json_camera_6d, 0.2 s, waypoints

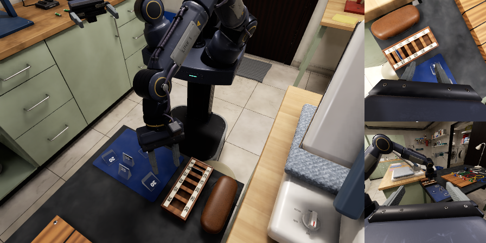R -275 -338 698, 59 64 -49, -81 44 -40, 110. L -44 118 575, 11 90 42, -90 26 -34, 51. Camera 584, -1 -67 -75
{"right": {"position": [-0.275, -0.338, 0.698], "rotation": [0.045, -0.627, -0.778, -0.805, 0.438, -0.400], "gripper": 0.110}, "left": {"position": [-0.044, 0.118, 0.575], "rotation": [0.416, 0.344, -0.842, -0.903, 0.264, -0.338], "gripper": 0.051}}

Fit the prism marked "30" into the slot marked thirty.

{"right": {"position": [-0.275, -0.338, 0.699], "rotation": [0.046, -0.627, -0.777, -0.805, 0.438, -0.401], "gripper": 0.110}, "left": {"position": [-0.061, 0.124, 0.576], "rotation": [0.540, 0.339, -0.770, -0.829, 0.374, -0.416], "gripper": 0.051}}
